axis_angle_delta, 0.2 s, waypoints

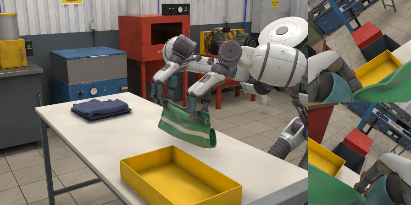R 877 -50 251, 0 0 -100, 100 -3 0, 4, tips 23 43 154, 35 67 155, 7 66 156. L 888 182 250, -1 0 -100, -100 4 1, 5, tips 22 -43 153, 28 -69 155, 6 -67 155. Base. Camera 1675 1065 658, -53 -80 -29, -83 56 -1

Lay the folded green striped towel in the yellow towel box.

right position: 0.0 0.0 0.0; rotation: -0.22 0.95 0.21 0.3; gripper: 0.0; thumb: 0.2 3.2 -1.3; index: -0.5 -2.0 -0.9; middle: 0.0 -1.2 -0.6
left position: 0.0 0.1 -0.1; rotation: 0.24 -0.46 0.85 0.1; gripper: 0.0; thumb: 0.3 -3.0 -1.2; index: 0.1 2.0 -0.9; middle: 0.1 1.0 -0.5
base: 1.7 6.0 0.1
